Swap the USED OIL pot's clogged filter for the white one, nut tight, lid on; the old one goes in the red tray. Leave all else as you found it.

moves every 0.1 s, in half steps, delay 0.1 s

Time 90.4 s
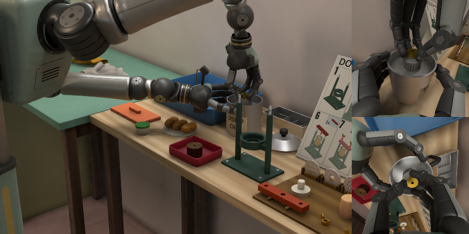C522 R546647662508600502593492535018t500485644i523507644m500521648r477506643e524550592 L543655663598512483483500401101t500563645i523448646m500444646r477445646e396644684

R501498503t500499500i500501500m500500501r500501500
R500498500500502500500m500501500
Ri500502500r500502500
Rt500500499i500502500m500501499r500502500
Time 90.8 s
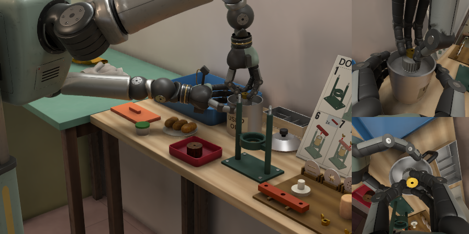C522 R547647662508600502596492526022t500483644i523508644m500523648r477507643e524550592 L544655663598512483483500401101t500562645i523448646m500443646r477444646e396644684

R497498501t500498499i500503500m500502499r500503500
Rt500494500i500508501m500505499r500508501
Rt500488500i500514502m500507499r500514502
Rt500488500i500514502m500504499r500514502
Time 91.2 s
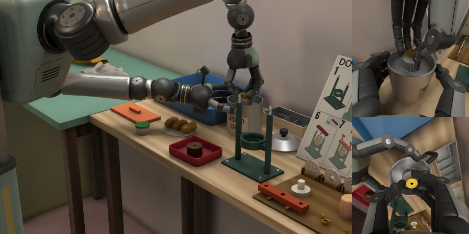C522 R547647662508600502596492526031t500478644i523515644m500527647r477514644e524550593 L544655662598512483483500401101t500562645i523448646m500444646r477444646e396644684

R496498498500498500500t500493501i500510502m500501500r500511502
R496498498500476500500t500498501m500498500
R496496498500448500500i500503501m500497500
R496496498500420500500
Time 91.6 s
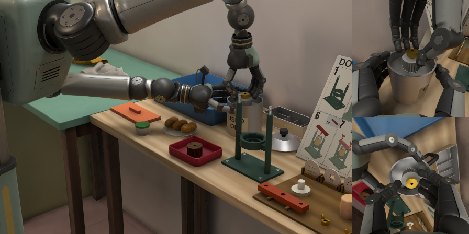C522 R547647662507600503590492544038t500472645i523524646m500527647r477525646e524549592 L544655662598512483483500401101t500562645i523448646m500444646r477444646e396644684

R497498496501398498500
R498498499501390498500r500501500
R498496499500388500500
R498496499500388500500
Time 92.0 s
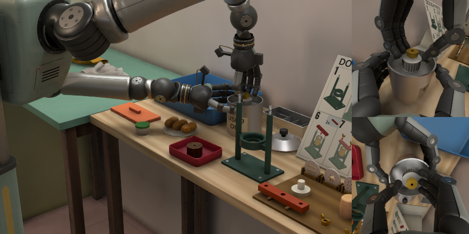C522 R547647662502600507522493597036t500472645i523525647m500526647r477525646e523546590 L544655662598512483483500401101t500562645i523448646m500444646r477444646e396644684

R500498500501386498500
R498498499501386498500
R497496501500388500500
R497498501500388500500
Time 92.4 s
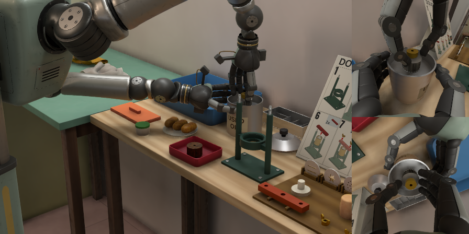C522 R547646662496600506451493587036t500472645i523525647m500526647r477526646e521542594 L544655662598512483483500401101t500562645i523448646m500444646r477444646e396644684

R498498499501388498500
R498498499501386498500e486484538
R497496501501386498500e493498533
R497498501501388498500e501510528
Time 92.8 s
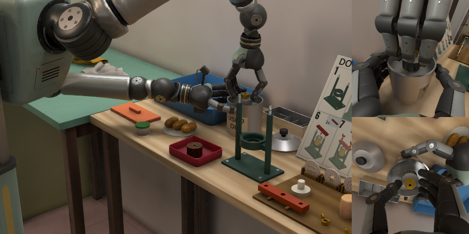C522 R547646662493600502402493520036t500472645i523525647m500526647r477526646e518538600 L544655662598512483483500401101t500562645i523448646m500444646r477444646e396644684

R497498501501390498500e502512526
R496498500498388499500e499510527
R496498500498386499500e498508524
R496498500501388498500e499506518
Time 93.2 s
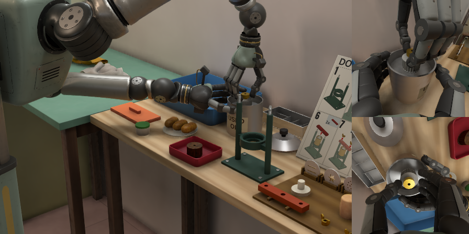C522 R547647662494600495419492442036t500472645i523525647m500526647r477526646e518540604 L544655662598512483483500401101t500562645i523448646m500444646r477444646e396644684

R496498500501386498500e500506513
R496496500501388498500e498502512
R496496500500388500500e500502509
R496498500500388500500e504506502
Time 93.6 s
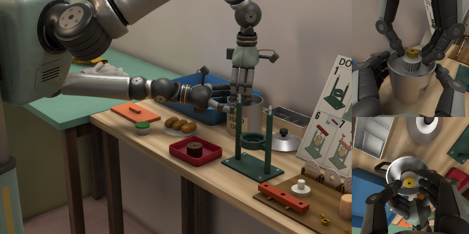C522 R547646662500600493490493401036t500472645i523525647m500526647r477526646e518540605 L544655662598512483483500401101t500562645i523448646m500444646r477444646e396644684

R496498500501388498500e502502496
R495498497501386498500e502502492
R495496497501386498500e500498491
R496498498500390500500e504502489
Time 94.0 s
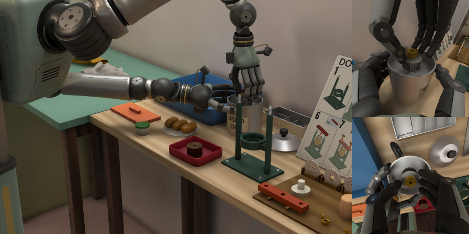C522 R547647662505600495567492426036t500472645i523525647m500526647r477526646e518539603 L544655662598512483483500401101t500562645i523448646m500444646r477444646e396644684

R496498498500390500500t500502500i500499500m500498500r500499500
R496498498501406498500t500505500i500495500m500495500r500496500
R496496500501424498500t500509500i500492500m500492500r500492500e495490497
R496496500500458500500t500511500i500489500m500489500r500490500
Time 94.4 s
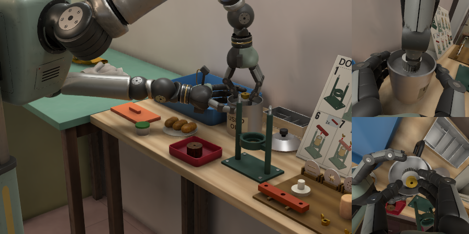C522 R547647662508600499599492488029t500476645i523522647m500523647r477522646e517537600 L544655662598512483483500401101t500562645i523448646m500444646r477444646e396644684

R496498498500484500500i500493500m500499500
Rt500502498i500501499m500498498r500501499
R496498500t500506496i500500498m500495497r500501499
Rt500511494i500497497m500489496r500498498
Rt500512494i500495498r500496498
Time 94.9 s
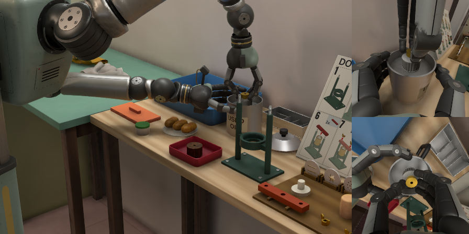C522 R547647662508600500600492495021t500483644i523516645m500522647r477518645e517537600 L544655662598512483483500401101t500562645i523448646m500444646r477444646e396644684

Rt500513495i500494499m500487497r500494499
R496496500
Rm500486496
Rt500512495i500497499m500484495r500497499
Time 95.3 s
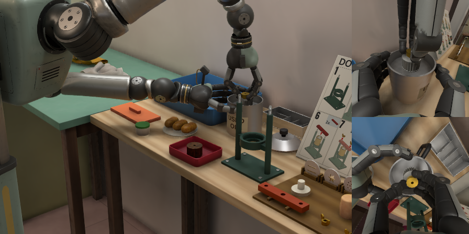C522 R547647662508600500600492495020t500485643i523511644m500523647r477512644e517537600 L544655663598512483483500401101t500562645i523448646m500444646r477444646e396644684

R497496501t500512495m500483495
Ri500498500
R496496500500514500500r500499500
R493496501500540500500
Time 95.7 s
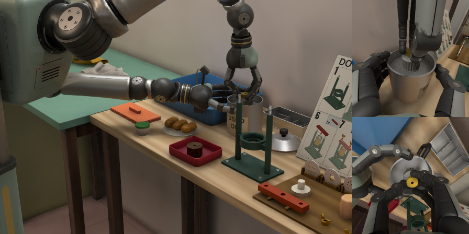C522 R547647662508600499599492493020t500484643i523509644m500522647r477510643e517537600 L544655663598512483483500401101t500562645i523448646m500443646r477444646e396644684

R494498503500564500500t500513495m500483495
R495498504500578500500i500498499m500482494r500499500
R496496503500584500500m500481494e508522514
R499496502500586500500r500499500
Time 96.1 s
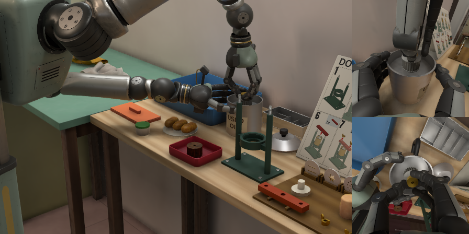C522 R546647663506600496580492441019t500486643i523508644m500522647r477509644e518540602 L543655663598512483483500401101t500562645i523448646m500443646r477444646e396644684

R500498500500586500500i500498499
R500498500500586500500
R500498500500586500500t500510496e510526510
R501496498500584500500t500509497i500499500m500482495r500501501
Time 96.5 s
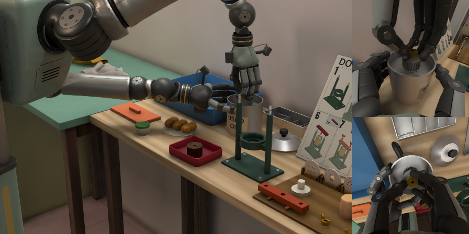C522 R546647663503600493536492407018t500486643i523508643m500522647r477509644e520544603 L544655662598512483483500402101t500562645i523448646m500444646r477444646e396644684

R501498498500584500500t500507498i500501501m500484496r500502501
R501498498500586500500
R499498497499586502500m500485495
R499498497499584502500t500509497e504510502
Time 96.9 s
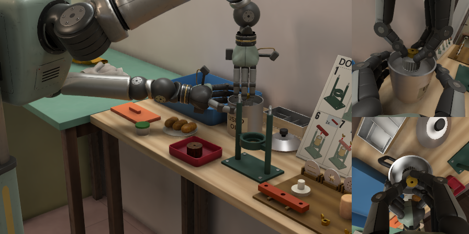C522 R547646663498600493473493404019t500484644i523508644m500521648r477510644e522548603 L544655662598512483483500402100t500562645i523448646m500444646r477445646e396644684

R500498496500584500500t500508497m500487496r500502500
R498498495500586500500t500509496m500486495r500501500e503502495
R498498495500586500500t500511496r500499500
R497498496500586500500t500513495i500499500m500485495
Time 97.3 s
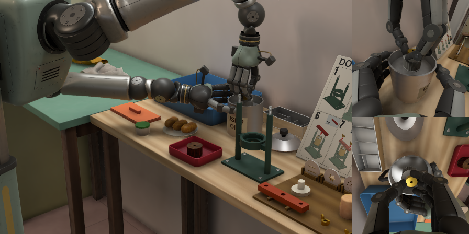C522 R548646663494600496422493438019t500484645i523508644m500520648r477511644e523548601 L543655662598512483482500402100t500563644i523448646m500445646r477446646e396644684

R497498494500586500500t500515493i500498499m500484494r500497499e504506489
R497498494499586502500t500515494
R494498494499586502500t500515494i500498499m500483494r500497499e502502488
R494498494500584500500i500498499m500482494e504504484
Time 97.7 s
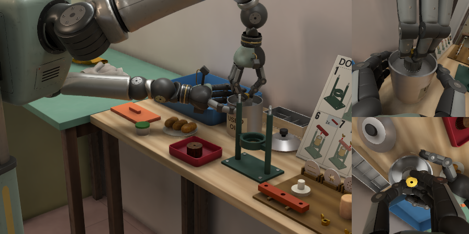C522 R548646662493600500400493498018t500485644i523508644m500521648r477509644e524549597 L543655662598512482482500402101t500564644i523448646m500445646r477446646e396644684

R494498494500584500500e503504481
R494498494500586500500e502504483
R494498494499586502500
R493498496499584502500e502502488
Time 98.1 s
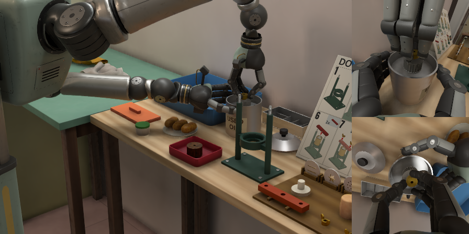C522 R548646662495600504419493558018t500485644i523508644m500521648r477507643e524550592 L543655662598512483482500402101t500564644i523448646m500445646r477446646e396644684

R491498495500586500500e501500489
R490498497500586500500
R490498497502586501500e501504489
R492498498502584501500e499498497
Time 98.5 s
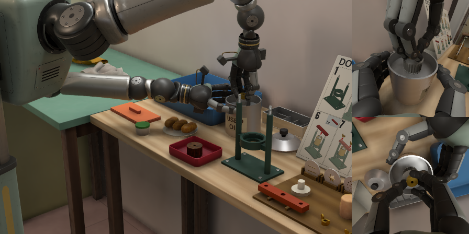C522 R547647661498600507470493595018t500486644i523508644m500521648r477507643e525550589 L543655662598512483483500402102t500564644i523448646m500445646r477446646e395644684

R491498500500584500500
R490498501500584500500
R492496502500586500500t500513495m500480493e498496508
R493496501502586501500
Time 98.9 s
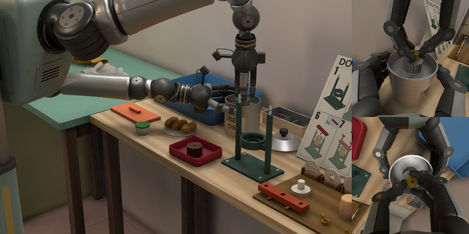C522 R546647661503600507531493595017t500486644i523507644m500521648r477507643e524550588 L543655663598512483483500402102t500564644i523448646m500444646r477445646e396644684

R495496502502576501500
R495498502500554500500
R496498503500536500500
R498498499500494500500 L496498500500500500500
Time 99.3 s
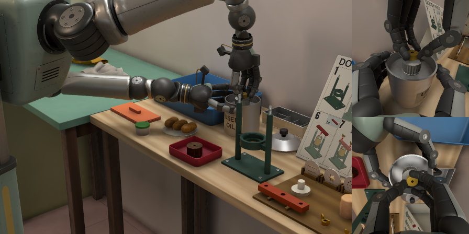C522 R546647661506600505571492570017t500486644i523506643m500521648r477507643e525550589 L544655663598512483482500402103t500563645i523448646m500443646r477443646e396644684

hold
hold
hold
hold
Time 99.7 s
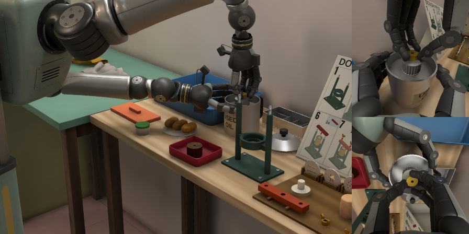C522 R546647661505600505567493574017t500486644i523507644m500521648r477507643e524550589 L544655663598512482482500402102t500563645i523448646m500443646r477443646e396644684

R497498501500520500500
R498498504500540500500
R498498504502548501500
R496498503502546501500e497494514
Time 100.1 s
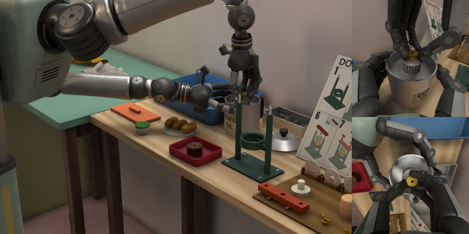C522 R546647662506600504580493560017t500486644i523506643m500521648r477507643e525551590 L544655663598512482482500402103t500562645i523448646m500442646r477443646e396644684

R497498501500536500500
R497498501501524498500 L497496496
R497498501501518498500
R498498499500496500500 L496498498500500500500
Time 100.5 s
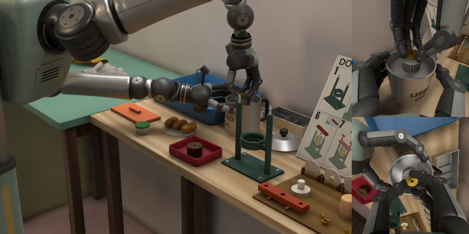C522 R546647662507600503591492540017t500486644i523506643m500521648r477507643e524549591 L544655663598512482482500402102t500562645i523448646m500442646r477443646e396644684

R498498499
R498498499500496500500 L496498500
hold
hold
hold
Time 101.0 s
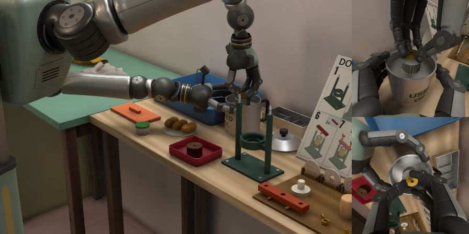C522 R546647662507600503590493543017t500486644i523507643m500521648r477507643e524549591 L544655663598512482482500402102t500562645i523448646m500442646r477443646e396644684

Rt500512495i500499500m500480492 Le506486519
Le509474534
Le512466541
Le514466537
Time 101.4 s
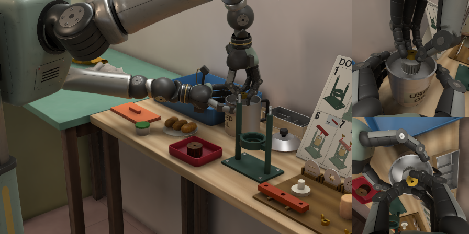C522 R546647662507600503590493543017t500486644i523507644m500520648r477507643e524549591 L544655663598512482482500402102t500562645i523448646m500442646r477443646e397639690

L497496501e514464533
Le516462529
Lt500495501i500501501m500506501r500505501e516462525
L497496501t500488501i500505500m500512501r500510501
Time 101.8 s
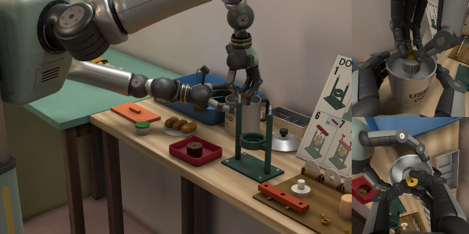C522 R546647662506600503590493543017t500486644i523507644m500520648r477507643e524549591 L544655663598512482482500402102t500562645i523448646m500443646r477444646e400632697

L499496502t500478501i500510500m500516501r500515501
Lt500472501i500512500m500518501r500517501
L498496499500498500500m500518501
L498496499498490499500t500471500i500507500m500521500r500519500
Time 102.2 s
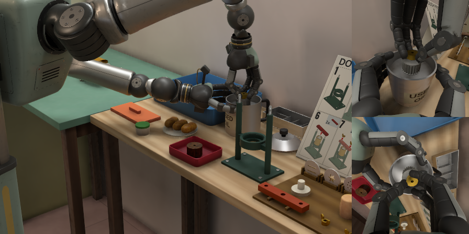C522 R546647662507600503590493543017t500486644i523507644m500520648r477507643e524549591 L544655663598512482482500402099t500561645i523459647m500443646r477445646e400631698

L496498498498482499500t500474500i500503500m500519500r500518500
L496498495500476500500t500479501i500499500m500515501r500514500e506512476
L498498495500476500500t500484501i500495500m500512500r500512500
R498498499500500500500 L497498501500506500500t500486501i500494500r500510500
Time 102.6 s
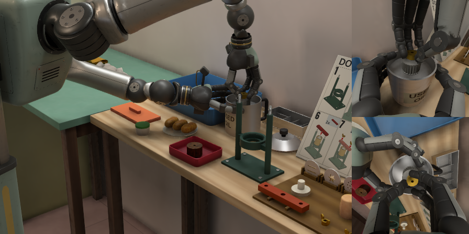C522 R546647662507600503590493543017t500486644i523506644m500521648r477507643e524549591 L544655662599512496496500400100t500561645i523461647m500443646r477445646e401634694

Lm500511501
R496498503 Lm500512501r500511501
hold
hold
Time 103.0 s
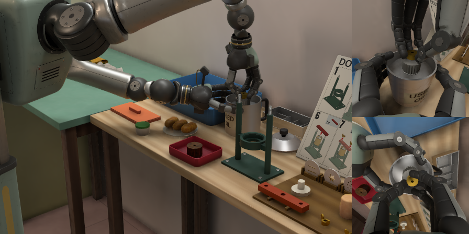C522 R546647662506600503590493544017t500486644i523507644m500521648r477507643e524549592 L544655663599512489489500401100t500561644i523456647m500443646r477445646e400632696

R498496499t500508497m500485495 Lt500488502i500499500m500510501
Rt500502499m500495499 Li500498500m500511501
R497494501t500499500i500501500m500501500 Lt500489502m500512501
Rr500501500 Lt500487502i500499500m500512501
Ri500502500m500501500r500502500 Lt500484502i500501501m500513501r500511501e506494501
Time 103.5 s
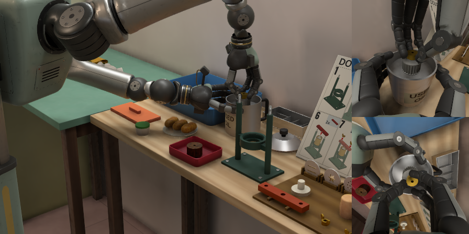C522 R546646662506600503590493544020t500484645i523507644m500522648r477507643e524549592 L544655663599512489489500401100t500562644i523455647m500444646r477445646e400632696

Rt500499499i500502500 Lt500482501i500502500r500512500e511484506
Rt500497499i500505500m500503499r500504500 Lt500481501i500503500m500514500e513478509
Rt500492500i500513502m500506499r500510502 L496496498498494499500m500514501r500513501
R496496498t500488500i500519502r500513502 L496498498498486499500
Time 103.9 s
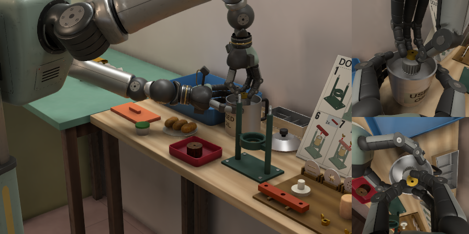C522 R546646662506600503590493543024t500482644i523509644m500524648r477510643e524549592 L544655663599512490490500401100t500561644i523457647m500444646r477445646e402630697

R496488498t500492500i500519502m500503499r500512502 L496498495500478500500t500484502i500499500m500513501r500512501
R496480498t500496501i500508502m500499500r500508502 L497498494500474500500t500485502m500513501
R496476498i500501501m500497500 L496498491500474500500t500486502
R498476499m500497500r500503501 L497498494500474500500i500499500r500511501e519506460
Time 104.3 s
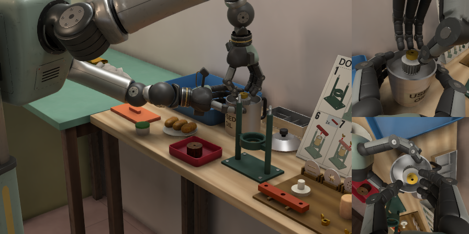C522 R546644662507600503590493543036t500474645i523527646m500528647r477523646e523548591 L544655662599512506506500400100t500561644i523457647m500444646r477445646e403633690

R497484501 L497498496500476500500e523496467
Rr500501500 L497498496500482500500t500488501m500511500r500509500
L497498496500488500500t500495501m500504500r500504500e514496478
Lt500501500m500499500r500499500
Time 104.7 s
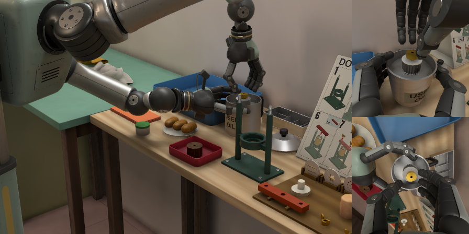C522 R546641662506600503590493543034t500474645i523525647m500526647r477524647e523547591 L544655661597513521521500402100t500562644i523456647m500444646r477445646e407633685

L497498501
Li500499500m500499500r500499500
R496496498 Lt500501500i500498500m500499500r500499500
Lt500502500i500496500m500498500r500498500
Lt500505500i500492500m500494500r500494500
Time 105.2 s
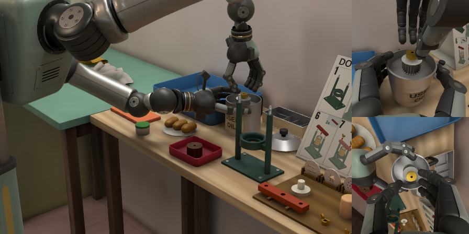C522 R546641662506600503590493543034t500474645i523525647m500526647r477524647e523547591 L544655662597513522523500403105t500564644i523455647m500441646r477443646e407633685

Lt500505500i500486500m500492500r500492500
R497498501 Lt500506500i500482500m500490500r500490500
Lt500505501i500485500m500493501r500489500
Lt500504502i500485500m500493501r500491501
